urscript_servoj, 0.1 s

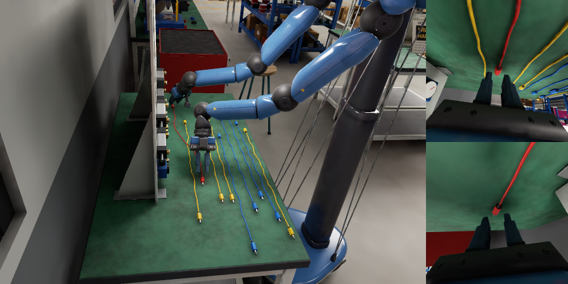R joints 11 28 50 -36 -56 65, 644 -439 42, 30 -56 -77, 88 47 0, 30. L joints -23 31 44 -38 -91 114, 568 156 42, 5 64 -77, -100 7 0, 22. Torso joints 804. Base. Camera 729 1107 783, -17 -83 -54, -99 15 7
servoj([0.1947, 0.4873, 0.8800, -0.6361, -0.9855, 1.1417]) # right
rq_move(174) # right
servoj([-0.4022, 0.5470, 0.7757, -0.6553, -1.5843, 1.9859]) # left
rq_move(196) # left
set_torso([0.804])
set_base([0.000, 0.000, 0.0000])

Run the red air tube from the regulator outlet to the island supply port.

servoj([0.1953, 0.4912, 0.8731, -0.6372, -0.9826, 1.1430]) # right
servoj([-0.4042, 0.5511, 0.7682, -0.6546, -1.5825, 1.9889]) # left
set_base([0.000, 0.000, -0.0002])
